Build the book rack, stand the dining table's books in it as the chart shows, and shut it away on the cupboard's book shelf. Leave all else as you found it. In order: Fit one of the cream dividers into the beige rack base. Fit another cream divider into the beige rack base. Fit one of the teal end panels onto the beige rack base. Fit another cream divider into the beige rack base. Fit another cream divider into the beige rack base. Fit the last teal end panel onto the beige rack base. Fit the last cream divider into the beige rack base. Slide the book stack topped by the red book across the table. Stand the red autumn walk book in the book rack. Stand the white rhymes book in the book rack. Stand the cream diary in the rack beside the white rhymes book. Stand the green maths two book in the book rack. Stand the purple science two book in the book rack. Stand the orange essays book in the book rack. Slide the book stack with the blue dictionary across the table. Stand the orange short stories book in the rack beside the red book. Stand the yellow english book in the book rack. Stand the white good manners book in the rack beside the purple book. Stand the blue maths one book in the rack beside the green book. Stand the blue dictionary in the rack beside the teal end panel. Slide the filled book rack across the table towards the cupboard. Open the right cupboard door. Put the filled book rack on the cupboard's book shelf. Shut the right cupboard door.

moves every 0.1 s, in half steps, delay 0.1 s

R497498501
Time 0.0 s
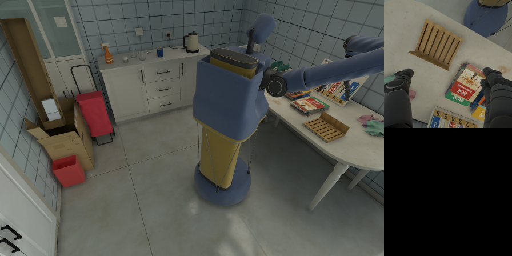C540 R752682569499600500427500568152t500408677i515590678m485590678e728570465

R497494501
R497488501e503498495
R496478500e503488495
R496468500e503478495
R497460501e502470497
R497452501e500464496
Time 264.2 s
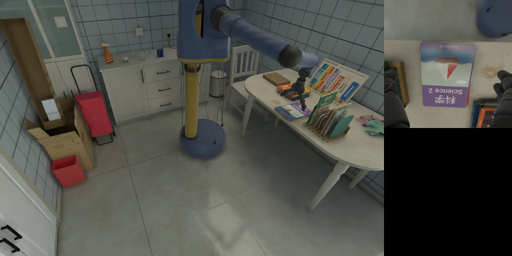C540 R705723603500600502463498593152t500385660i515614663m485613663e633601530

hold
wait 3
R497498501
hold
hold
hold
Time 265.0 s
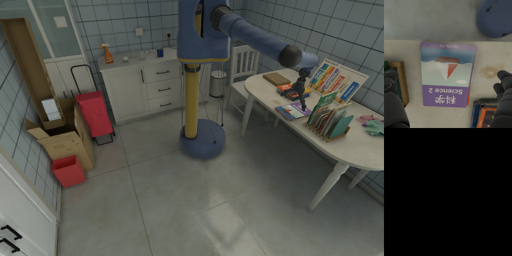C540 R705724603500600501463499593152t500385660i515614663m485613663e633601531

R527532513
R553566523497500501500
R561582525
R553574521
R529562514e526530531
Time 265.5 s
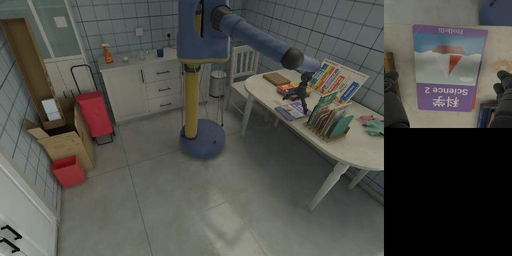C540 R715737606498600500463499593152t500385660i515614663m485613663e641607539

R509546508
R499522502
R497506501
hold
Rt500503503i500497501m500495503
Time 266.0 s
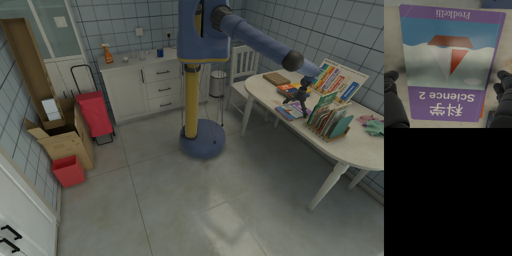C540 R718745607499600500463499593152t500385660i515614663m485613663e645612543

Rt500511509i500489507m500488509
Rt500512509i500489508m500488509
Rt500512509i500488509m500488509
Rt500511508i500489508m500490507
Rt500499499i500500499m500498500
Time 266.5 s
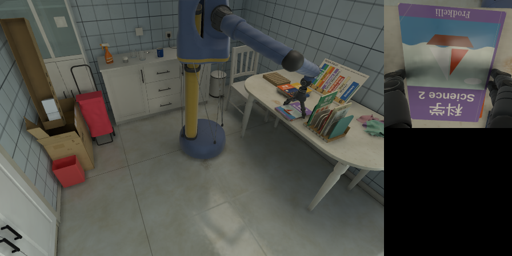C540 R718745608499600500463499593152t500397670i515602672m485602672e645612543

Rt500500499i500500499m500497501
Rt500501500
R497498501t500506503i500496502m500494503
R489496503498492499500
R479494504498482499500t500504502m500493503
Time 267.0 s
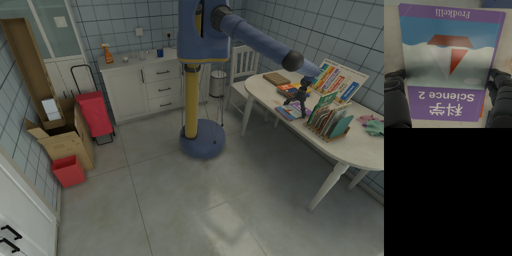C540 R718745608499600501463499593152t500397670i515602671m485602672e645612543

R470496504500472500500t500504502i500496502
R465496505500466500500m500495503
R462496506500462500500
R464496507500460500500
R464498507500462500500
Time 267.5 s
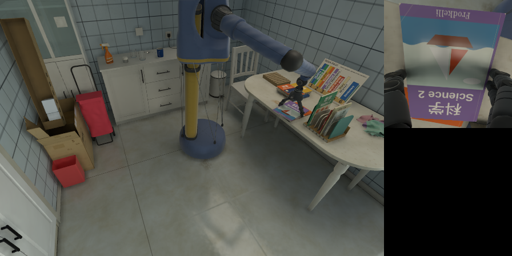C540 R710745608500600500438500578152t500397670i515600672m485600673e642610540

R464498507500462500500
R468498505500462500500
R472498505500460500500e495488493
R480498503500462500500t500506503i500498501m500497501
R487498502500462500500
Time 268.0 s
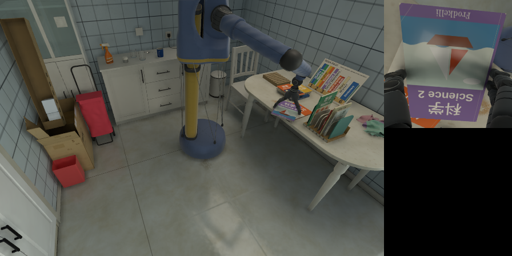C540 R702745609500600500415500552152t500397670i515600672m485600673e639608537

R490500501499462502500
R492498502499460502500
R494498503500460500500
R495498502500462500500
R495498502500462500500
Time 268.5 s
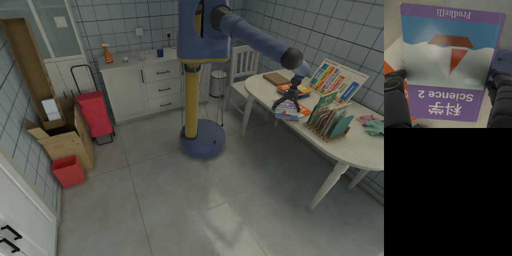C540 R700745609500600500403500524152t500398670i515601672m485600672e639606537

R495498502500462500500
R494498503500460500500e505490503
R495498502499460502500
R495498502499462502500
R495498502500462500500
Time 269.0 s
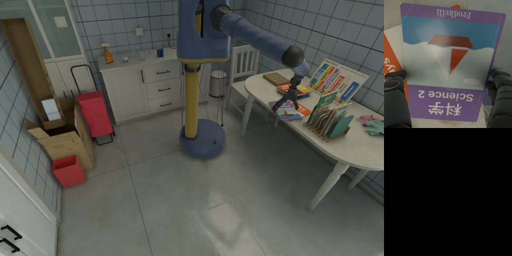C540 R699745609500600500401500486152t500398670i515601671m485600672e640604537

R495498502500462500500
R496498503500462500500
R496498503499462502500
R495498502499460502500
R496498503500462500500
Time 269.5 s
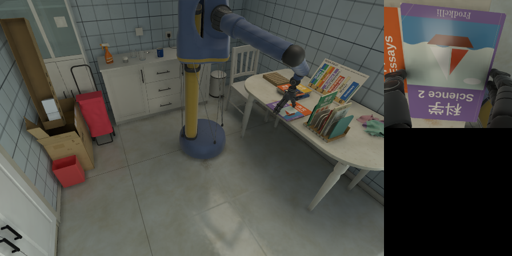C540 R698745609500600500412500453152t500398670i515601672m485600672e641602537

R496498503500462500500e507490504
R495498502499464502500
R496498503499468502500
R496498503500478500500
R497498501500488500500
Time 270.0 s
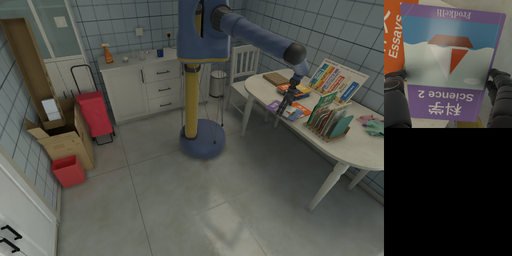C540 R698745609500600500428500430152t500398670i515601672m485600672e642600537

hold
hold
R496498503500484500500
R496498503498468499500
R495498502497460501500
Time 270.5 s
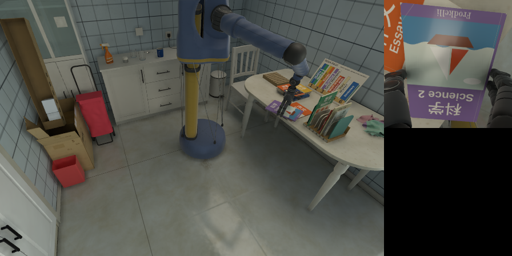C540 R698745609500600500437501422152t500398670i515601671m485600672e641600537

R496498503499460502500
R496498503500460500500
R497498501500462500500
R496498500498466499500
R497498501498472499500e507490504
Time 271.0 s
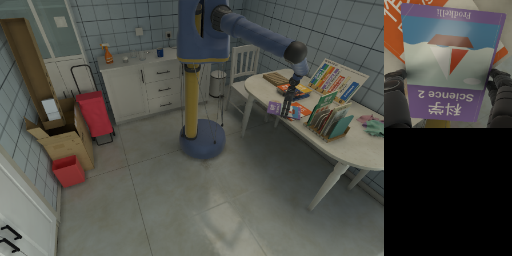C540 R697745609500600500468500405152t500398670i515601671m485600672e642598537

R496498503500480500500
R499498502499486502500
Ri500496502
R499498502500496500500
hold
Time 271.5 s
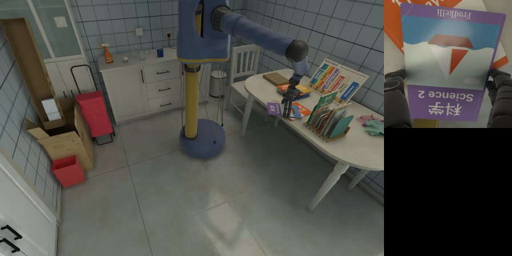C540 R697745609500600500481500402152t500398670i515601671m485600672e643596538

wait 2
Rt500503502i500498501m500499501
Rt500501500i500500501m500500501
Rt500498499i500502499m500501499
Rt500497498i500503498m500502498
Rt500496497i500504497m500504497
Rt500492494i500508493m500510493
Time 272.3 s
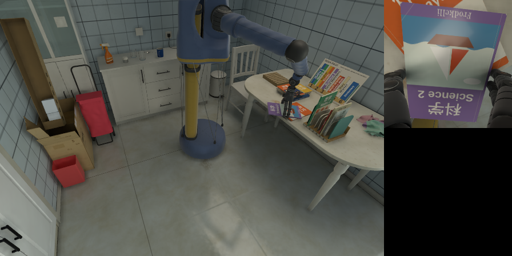C540 R697745609500600500481500402152t500395669i515604670m485602671e643596538

Rt500492493i500509493m500510492
Rt500494495i500506495m500507494
hold
hold
R495476502501500498500t500508506i500492506m500492506
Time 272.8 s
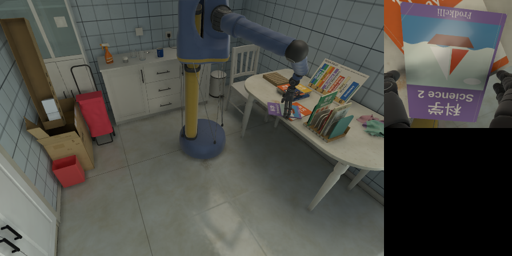C540 R697745609500600500481500402152t500387662i515612663m485613663e643596538

R489440499502502497500t500511509i500488509m500488509
R475430495509506492500t500511508i500488509m500489508
R459450491518510485500t500511507i500488508m500487508
R448476487524514482500t500511507i500488507m500487507
R443484486526516478500t500509506i500488505m500489506
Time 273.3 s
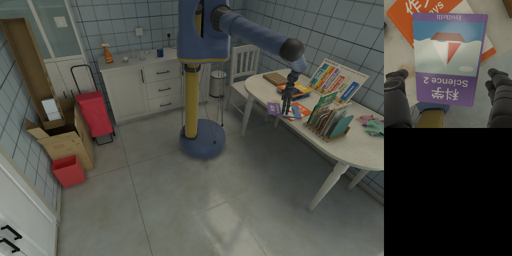C540 R691734608508599508477510403152t500401672i515597674m485597674e631592528

R443486486526516478500t500508503i500488503m500490503
R441488487529516477500t500508501i500489501m500489501
R442488488529516477500t500507500i500488500m500488500
R439488486529516477500t500505500i500489500m500489500
R441486487527516476500t500510500i500489500m500488500
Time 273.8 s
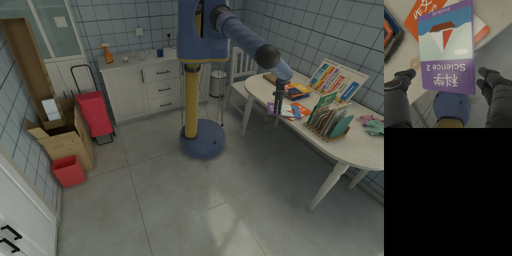C540 R677730605529591528467537413141t500415677i515577678m485578678e595594510

R441488487527516476500t500510500i500489500m500488500
R441488487527516476500t500509500i500489500m500488500
R442490485530518476500t500508500i500489500m500488500
R445490487527516476500t500508500i500488500m500488500
R453492490522512481500t500509500i500488500m500488500
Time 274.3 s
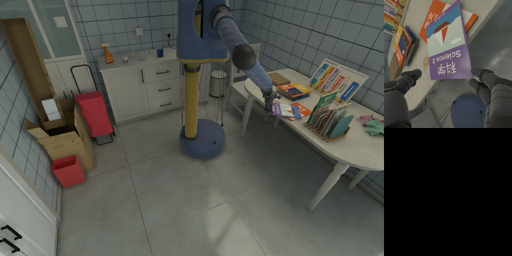C540 R665727601549577541465561429112t500427677i515562678m485562678e563593504

R463494493516510484500t500509500i500488500m500488500
R475494495511508488500t500510500i500488500m500488500
R482496499508504493500t500510500i500488500m500488500
R491498500505502496500t500510500i500488500m500488500
R496498500t500510500i500488500m500488500
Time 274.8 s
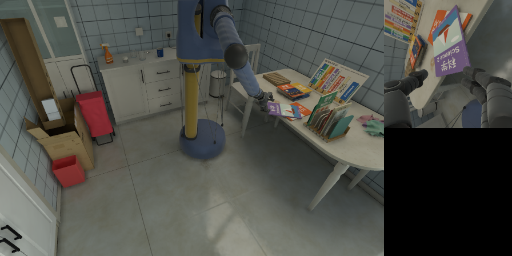C540 R657725599561564547468574441075t500444677i515542678m485541678e553591503

Rt500511500i500488500m500489500
Rt500511500i500494500m500495500
Rt500512500i500496500m500496500
Rt500513500i500498500
Rt500502500
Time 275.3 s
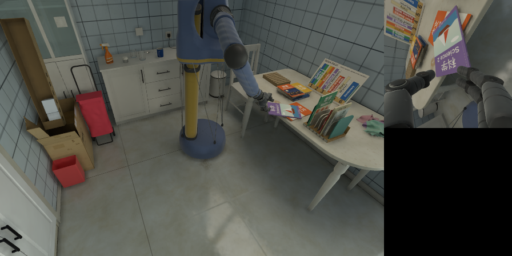C540 R656726599562563547468574441046t500461677i515529678m485530678e553591503

Rt500506498i500494499m500494499
R498498503t500505499i500499500m500499500
Rt500507499i500497499m500497499
Rt500511498i500494498m500494498
Rt500500501i500501500m500501500
Rt500498501i500504501m500504501
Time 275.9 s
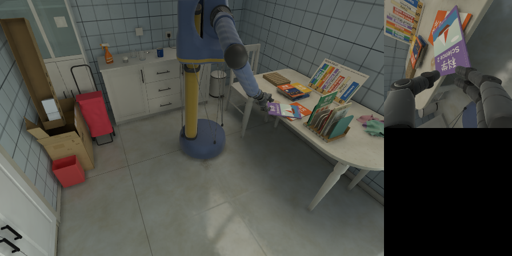C540 R656726599562563547468574441029t500472676i515524677m485524677e553591503

R499498502501502498500
R494510503509508492500
R489524503519514483500
R485532503523516479500
R485530503524518477500
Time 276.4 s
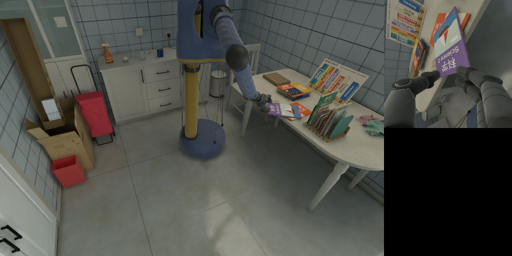C540 R656728599567557548469580448035t500471676i515528678m485528678e556594503

R484530505524518477500
R484530505524518477500
R485530506524518477500
R487530507525520475500
R492528507525520475500
